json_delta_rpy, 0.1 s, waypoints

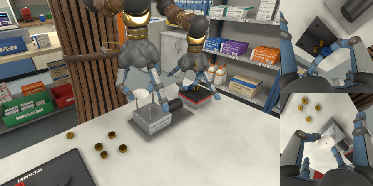R 557 187 177, 0 0 -100, -40 92 0, 53, tips 0 -37 178, 122 0 175, 0 36 178, -121 0 175. L 396 460 57, 0 0 -100, 40 -92 0, 41, tips 0 30 163, 144 0 159, 0 -31 163, -145 0 159. Camera 1040 97 472, -84 15 -52, 21 98 -5

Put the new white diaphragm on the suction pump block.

{"right": {"position": {"x": -16.2, "y": 32.0, "z": 0.1}, "rotation": {"roll": 0.3, "pitch": 0.2, "yaw": 0.6}, "grip": 0.20, "thumb": {"thumb_x": 0.0, "thumb_y": 9.7, "thumb_z": -4.0}, "index": {"index_x": 6.1, "index_y": 0.0, "index_z": -4.3}, "middle": {"middle_x": 0.0, "middle_y": -13.2, "middle_z": -5.0}, "ring": {"ring_x": 0.2, "ring_y": 0.0, "ring_z": 0.1}}, "left": {"position": {"x": 0.8, "y": 0.5, "z": 0.7}, "rotation": {"roll": 0.3, "pitch": -0.1, "yaw": 0.0}, "thumb": {"thumb_x": 0.0, "thumb_y": -0.7, "thumb_z": 0.1}, "index": {"index_x": 2.4, "index_y": 0.0, "index_z": -2.0}, "middle": {"middle_x": 0.0, "middle_y": -0.1, "middle_z": -0.1}, "ring": {"ring_x": -0.7, "ring_y": 0.0, "ring_z": -0.7}}}
